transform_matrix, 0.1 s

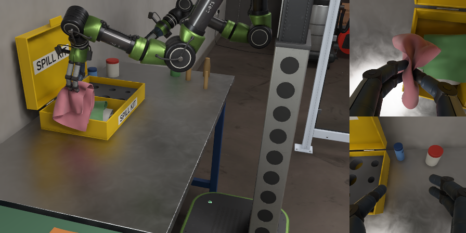R 504 -119 203, 71 5 -70, 8 -100 1, 72, tips 0 -45 146, 12 44 147, -12 44 147. L 576 368 176, 11 21 -97, 7 -98 -20, 0, tips 0 8 144, 12 -6 146, -12 -6 146. Base. Camera -96 1570 713, 23 -87 -43, -96 -27 4
right matrix: 0.702 0.082 0.708 0.504 0.062 -0.997 0.054 -0.119 0.710 0.005 -0.704 0.203; gripper: 0.072; thumb: 0.000 -0.045 0.146; index: 0.012 0.044 0.147; middle: -0.012 0.044 0.147
left matrix: 0.992 0.069 0.107 0.576 0.046 -0.978 0.205 0.368 0.119 -0.198 -0.973 0.176; gripper: 0.000; thumb: 0.000 0.008 0.144; index: 0.012 -0.006 0.146; middle: -0.012 -0.006 0.146
base: 0.000 0.000 0.000

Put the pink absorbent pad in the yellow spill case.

right matrix: 0.702 0.082 0.708 0.504 0.061 -0.997 0.055 -0.119 0.710 0.004 -0.704 0.203; gripper: 0.073; thumb: 0.000 -0.046 0.146
left matrix: 0.996 0.028 0.080 0.577 0.012 -0.982 0.190 0.343 0.083 -0.189 -0.978 0.168; thumb: 0.000 -0.014 0.132; index: 0.012 0.013 0.136; middle: -0.012 0.012 0.136
